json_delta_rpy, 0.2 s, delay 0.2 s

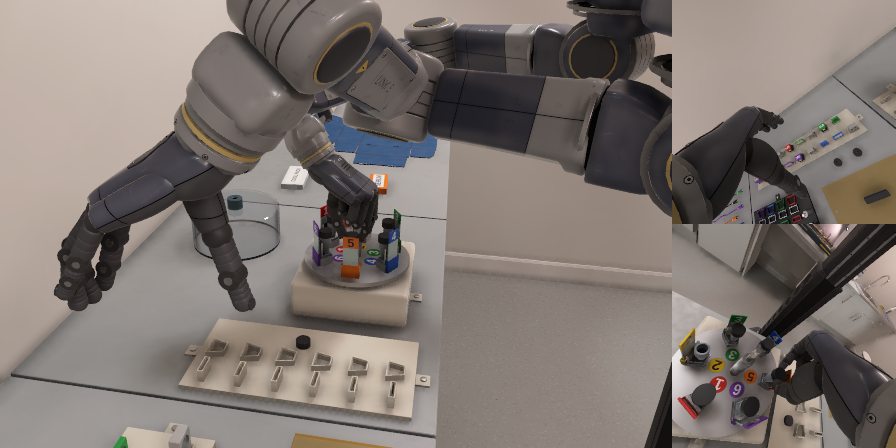R 430 -174 154, -1 0 -100, -98 18 1, 10, tips 15 28 124, 15 61 126, 7 45 63, -10 43 56, -22 42 50. L 497 343 359, 0 0 -100, -100 0 0, 96, tips 15 12 123, 21 -106 124, 4 -106 125, -13 -107 122, -28 -104 102. Base. Camera 302 710 612, 16 -88 -44, -98 -18 1

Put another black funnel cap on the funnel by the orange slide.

{"right": {"position": {"x": 0.4, "y": -0.2, "z": -5.0}, "grip": 0.00}}
